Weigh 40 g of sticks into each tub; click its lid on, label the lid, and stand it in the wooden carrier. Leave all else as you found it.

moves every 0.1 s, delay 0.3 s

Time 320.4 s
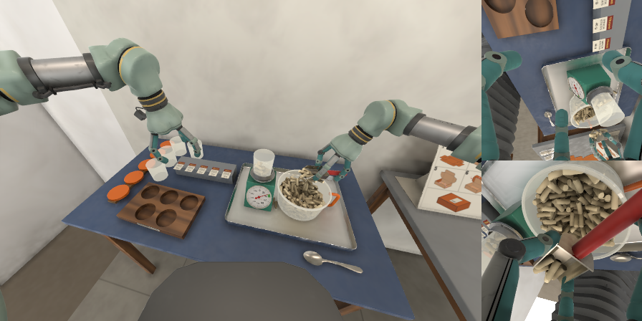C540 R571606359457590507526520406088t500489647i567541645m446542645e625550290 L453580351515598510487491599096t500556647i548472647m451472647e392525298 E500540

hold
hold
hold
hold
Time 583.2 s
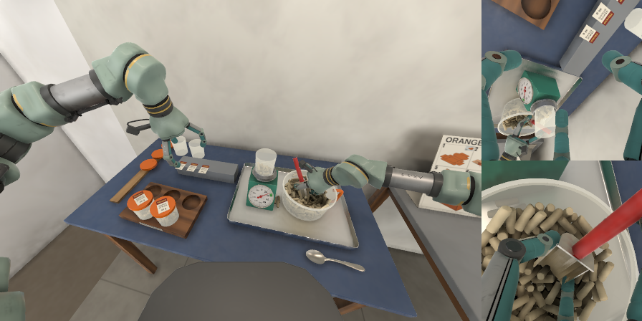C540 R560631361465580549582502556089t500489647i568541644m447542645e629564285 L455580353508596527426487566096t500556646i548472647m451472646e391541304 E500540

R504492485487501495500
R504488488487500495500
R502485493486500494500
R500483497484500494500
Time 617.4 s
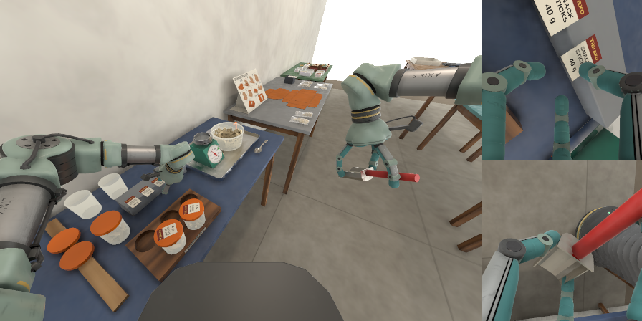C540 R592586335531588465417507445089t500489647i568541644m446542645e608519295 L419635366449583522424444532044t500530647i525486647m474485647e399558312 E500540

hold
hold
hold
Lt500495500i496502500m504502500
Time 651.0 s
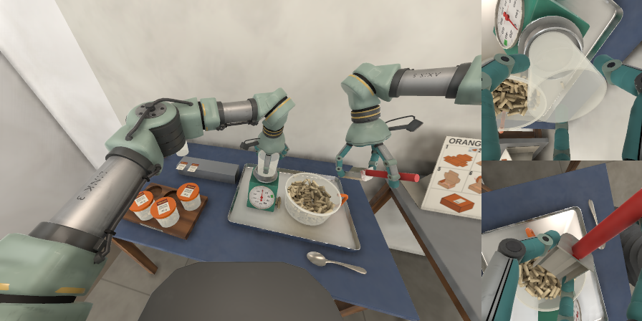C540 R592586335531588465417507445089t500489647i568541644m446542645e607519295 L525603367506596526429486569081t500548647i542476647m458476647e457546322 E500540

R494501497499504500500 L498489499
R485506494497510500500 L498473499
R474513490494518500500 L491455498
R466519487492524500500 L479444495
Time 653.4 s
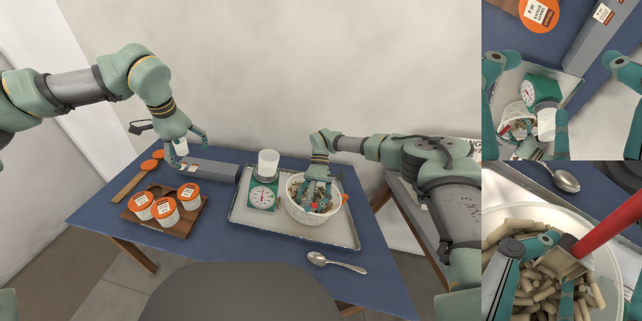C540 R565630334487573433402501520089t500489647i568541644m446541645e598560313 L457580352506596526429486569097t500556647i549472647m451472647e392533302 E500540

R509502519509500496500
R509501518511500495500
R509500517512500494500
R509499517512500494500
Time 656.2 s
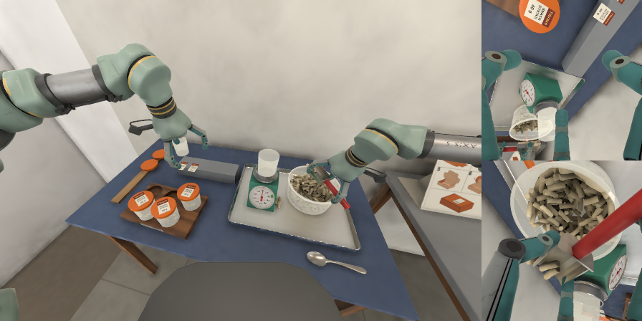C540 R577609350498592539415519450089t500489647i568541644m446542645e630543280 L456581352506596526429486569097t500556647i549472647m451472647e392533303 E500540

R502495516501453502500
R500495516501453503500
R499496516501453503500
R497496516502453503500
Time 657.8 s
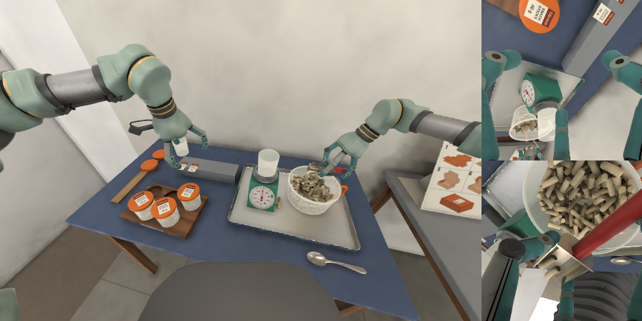C540 R579606363457590508524520405089t500489647i568541644m446542645e624547290 L456581352506596526429486569097t500556647i549472647m451472647e392533302 E500540

hold
hold
hold
hold
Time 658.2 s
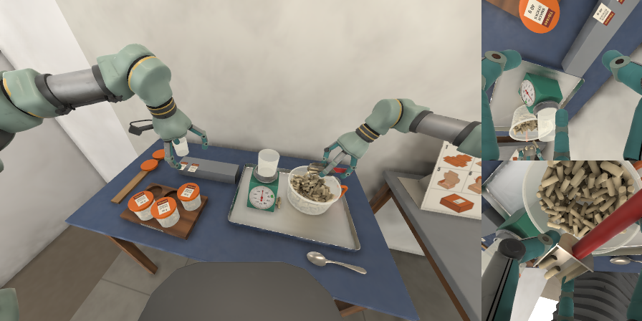C540 R579606362456590508524520405089t500489647i568541644m446542645e624547290 L456581352506596526429486569097t500556647i549472647m451472647e392533302 E500540

hold
hold
hold
hold
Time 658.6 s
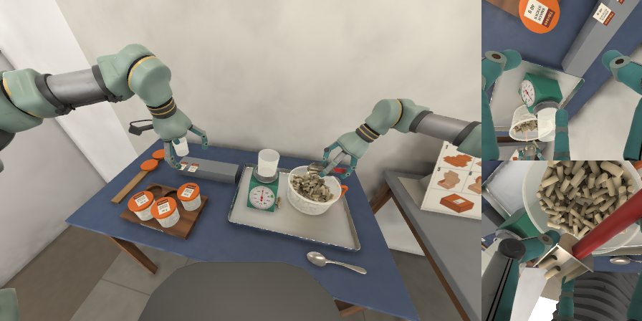C540 R579606362456590508524520405089t500489647i568541644m446542645e624547290 L456581352506596526429486569097t500556647i549472647m451472647e392533302 E500540

hold
hold
hold
hold
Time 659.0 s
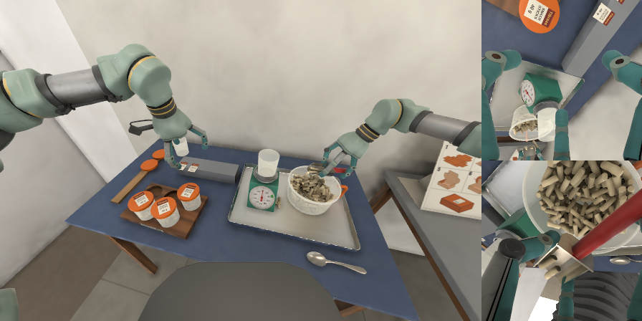C540 R579606362456590508524520405089t500489647i568541644m446542645e624547290 L456581352506596526429486569097t500556647i549472647m451472647e392533302 E500540

hold
hold
hold
hold
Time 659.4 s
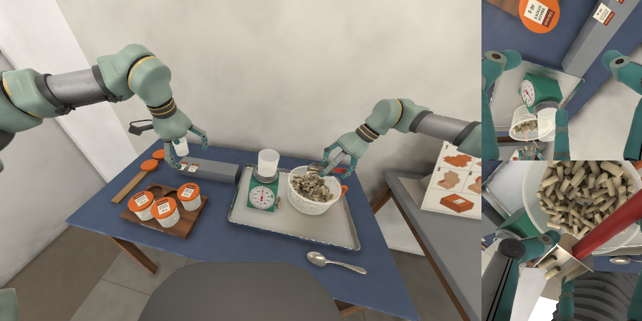C540 R579606362456590508524520405089t500489647i568541644m446542645e624547290 L456581352506596526429486569097t500556647i549472647m451472647e392533302 E500540

hold
hold
hold
hold
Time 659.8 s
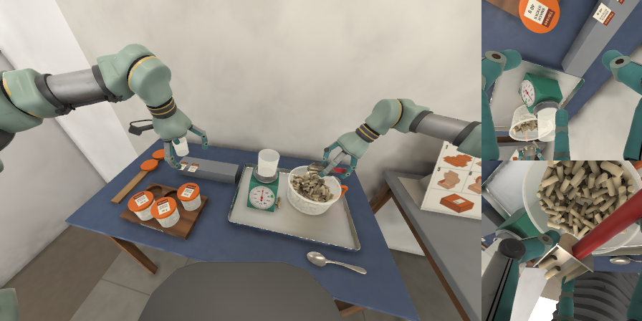C540 R579606362456590508524520405089t500489647i568541644m446542645e624547290 L456581352506596526429486569097t500556647i549472647m451472647e392533302 E500540

hold
hold
hold
hold
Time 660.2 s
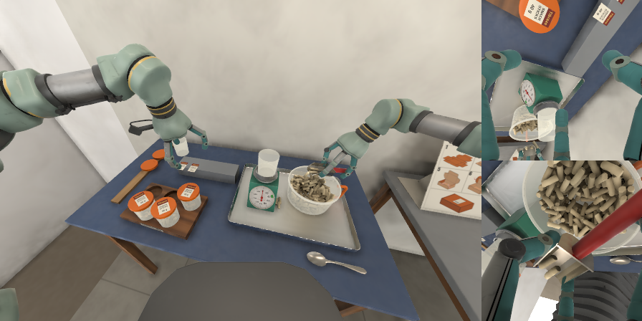C540 R579606362456590508524520405089t500489647i568541644m446542645e624547290 L456581352506596526429486569097t500556647i549472647m451472647e392533302 E500540

hold
hold
hold
hold
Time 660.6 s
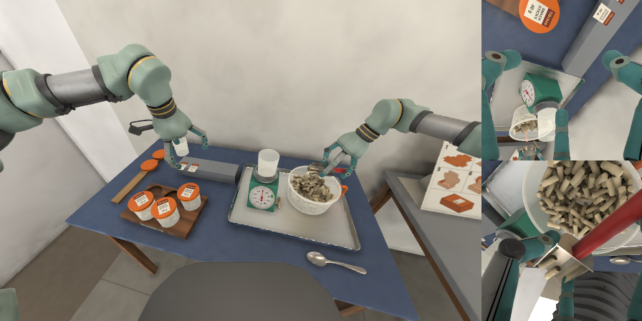C540 R579606362456590508524520405089t500489647i568541644m446542645e624547290 L456581352506596526429486569097t500556647i549472647m451472647e392533302 E500540

hold
hold
hold
R493490502
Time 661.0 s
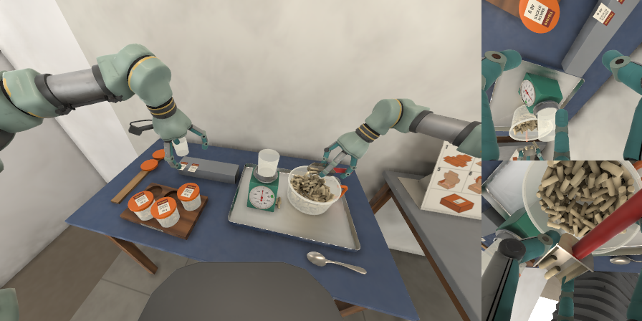C540 R579606362456590508524520405089t500489647i568541644m446542645e624547290 L456581352506596526429486569097t500556647i549472647m451472647e392533302 E500540

R485482505
R470475512500498499500e479485519
R459476517500496499500e470484528
R450478521500494499500e462485534
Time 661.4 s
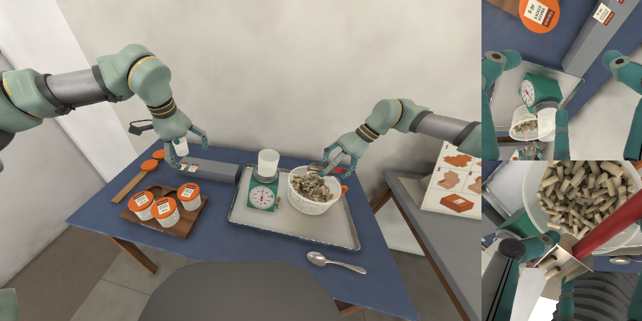C540 R578606362456590508524520405089t500489647i568541644m446542645e624547290 L456581352506596526429486569097t500556647i549472647m451472647e392533302 E500540

R447479522501494500500
R446480521501495500500
R448480520501495500500
R454482518500496500500
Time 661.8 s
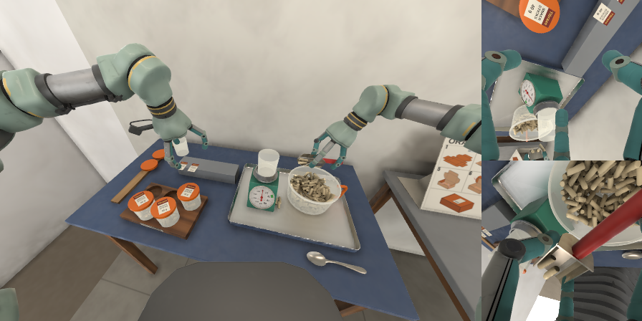C540 R567598368457590506528520406089t500489647i568541644m446542645e616542298 L456581352506596526429486569097t500556647i549472647m451472647e392533302 E500540

R461484516501496498500
R469486510504495487500
R475485504509494474500
R481484498512495465500
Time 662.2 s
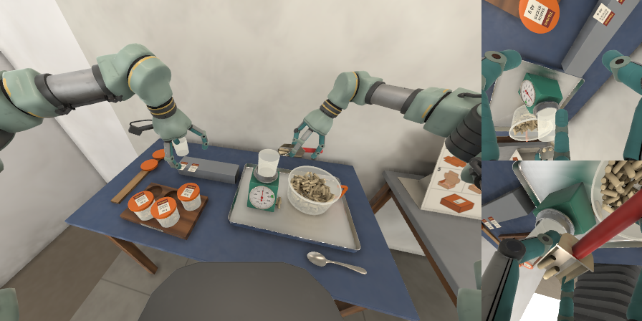C540 R549592375457590504534520408089t500489647i568541644m446542645e603538307 L457581352506596526429486569097t500556647i549472647m451472647e392533302 E500540

R484484494514497462500
R487485493514499462500
R488485494513500463500
R491487496511500468500
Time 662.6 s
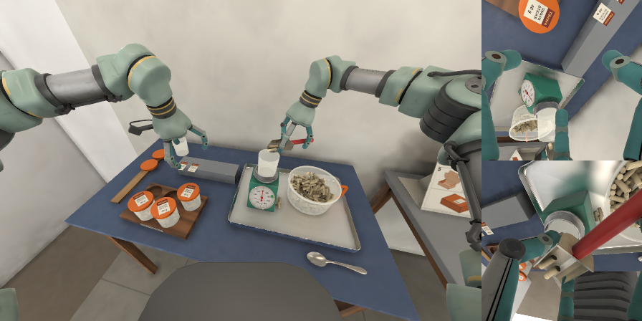C540 R540588378478597509544518412089t500489647i568541644m446542645e590529311 L457581352506596526429486569097t500556647i549472647m451472647e392533302 E500540

R493489497510500473500
R494491496508500478500
R494491495507500481500
R492491495507500482500
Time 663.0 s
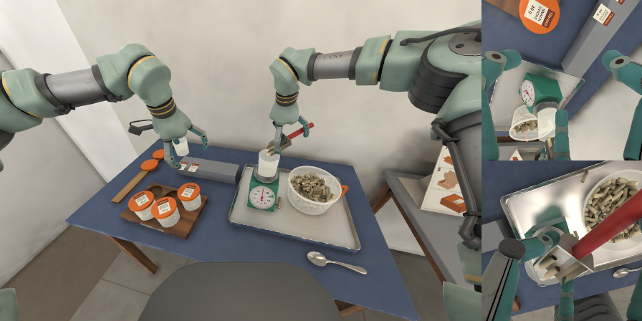C540 R538583377520595524551511415089t500489647i568541644m446542645e573516311 L457581352506596526429486569097t500556647i549472647m451472647e392533302 E500540

R491492495506500482500e464498501
R493494496505500487500e474503503
Re486505503
hold
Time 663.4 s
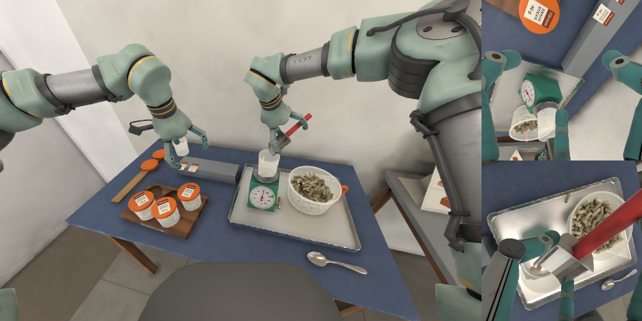C540 R536580376542585532553506415089t500489647i568541644m446542645e560511310 L457581352506596526429486569097t500556647i549472647m451472647e392533302 E500540

hold
hold
hold
hold
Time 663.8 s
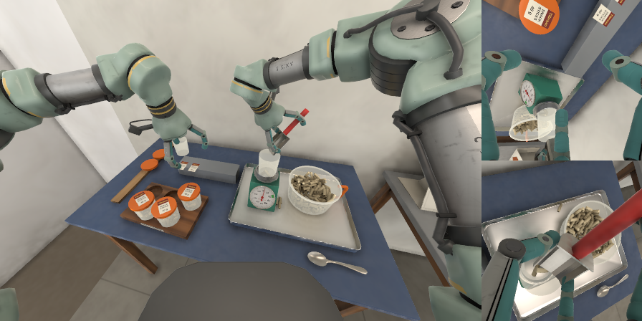C540 R534579376552578536553503416089t500489647i568541644m446542645e555510310 L457580352506596526429486569097t500556647i549472647m451472647e393533302 E500540

hold
hold
hold
hold
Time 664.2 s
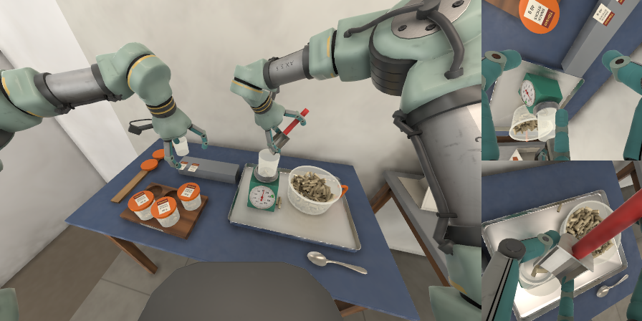C540 R534579376551578536553503416089t500489647i568541644m446542645e554510310 L457580352506596526429486569097t500556647i549472647m451472647e393533302 E500540

hold
hold
hold
hold
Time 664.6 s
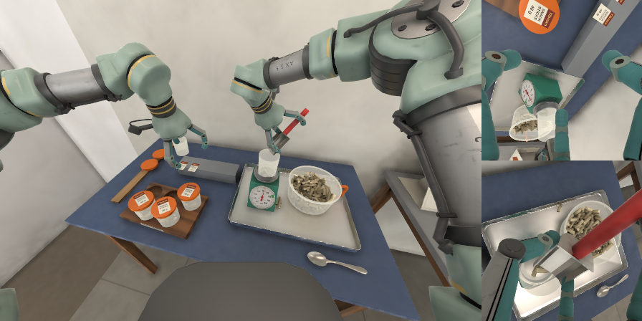C540 R534579376551578536553503416089t500489647i568541644m446542645e554510310 L457580352506596526429486569097t500556647i549472647m451472647e393533302 E500540

hold
hold
hold
hold
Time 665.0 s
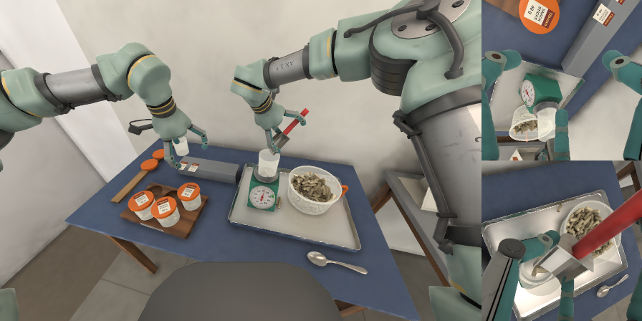C540 R534579376551578536553503416089t500489647i568541644m446542645e554510310 L457580352506596526429486569097t500556647i549472647m451472647e393533302 E500540

hold
hold
hold
hold
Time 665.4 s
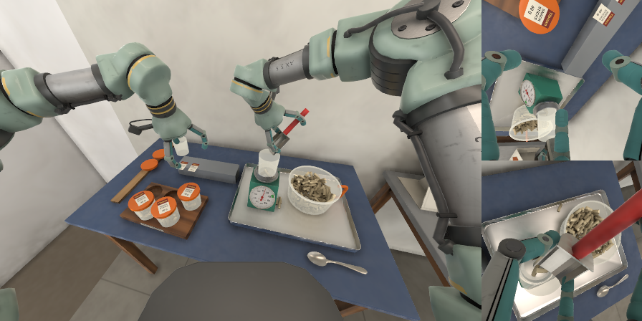C540 R534579376551578536553503416089t500489647i568541644m446542645e554510310 L457580352506596526429486569097t500556647i549472647m451472647e393533302 E500540

hold
hold
hold
hold
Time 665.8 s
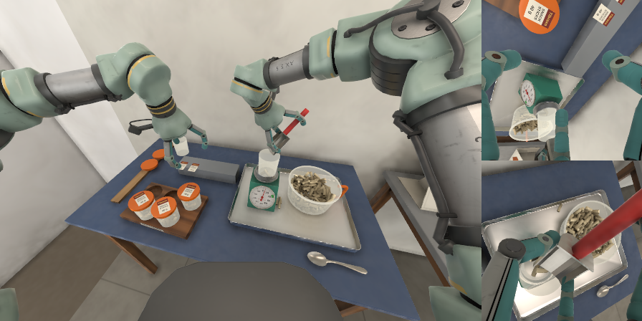C540 R534579376551578535553503416089t500489647i568541644m446542645e554510310 L457580352506596526429486569097t500556647i549472647m451472647e393533302 E500540

hold
hold
hold
hold
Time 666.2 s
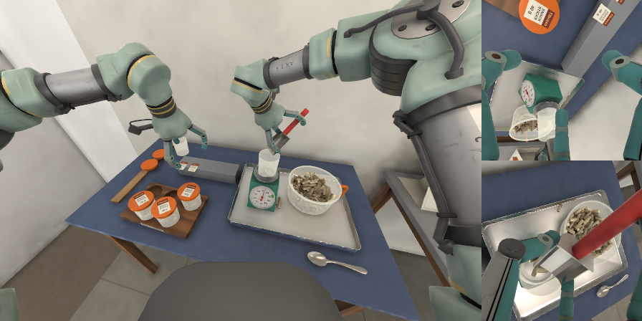C540 R534579376551578536553503416089t500489647i568541644m446542645e554510310 L457580352506596526429486569097t500556647i549472647m451472647e393533302 E500540

hold
hold
hold
hold
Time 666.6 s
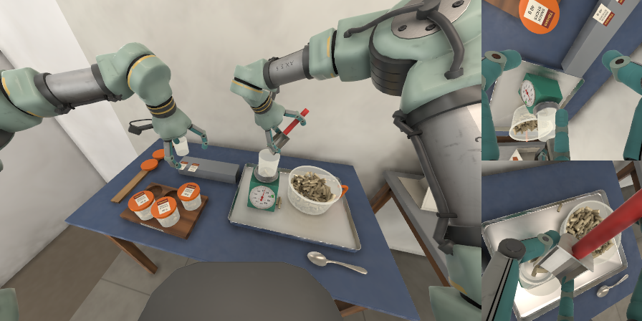C540 R534579376551578535553503416089t500489647i568541644m446542645e554510310 L457580352506596526429486569097t500556647i549472647m451472647e393533302 E500540

hold
hold
hold
hold
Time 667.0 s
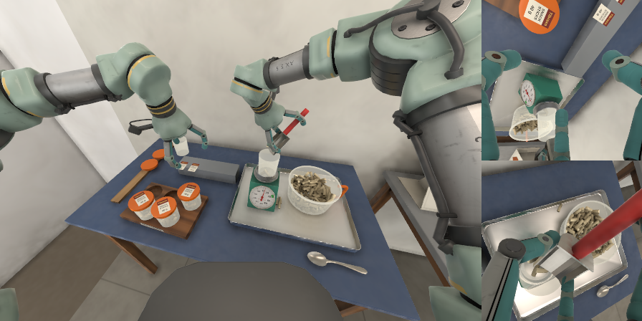C540 R534579376551578536553503416089t500489647i568541644m446542645e554510310 L457580352506596526429486569097t500556647i549472647m451472647e393533302 E500540

hold
hold
hold
hold
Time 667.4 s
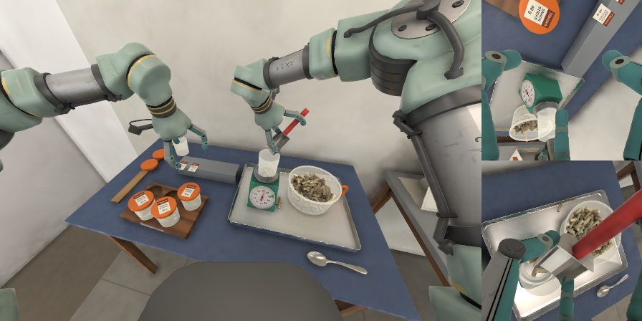C540 R534579376551578536553503416089t500489647i568541644m446542645e554510310 L457580352506596526429486569097t500556647i549472647m451472647e393533302 E500540

hold
hold
hold
hold
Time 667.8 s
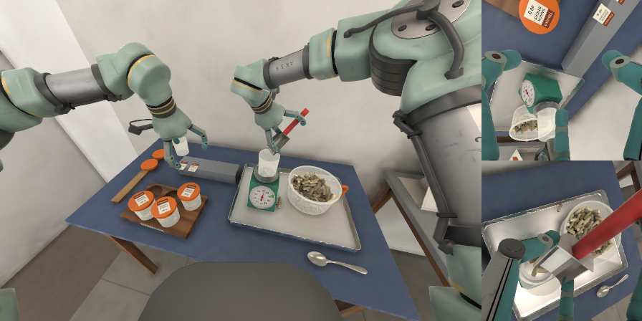C540 R534579376551578535553503416089t500489647i568541644m446542645e554510310 L457580352506596526429486569097t500556647i549472647m451472647e393533302 E500540

hold
hold
hold
hold
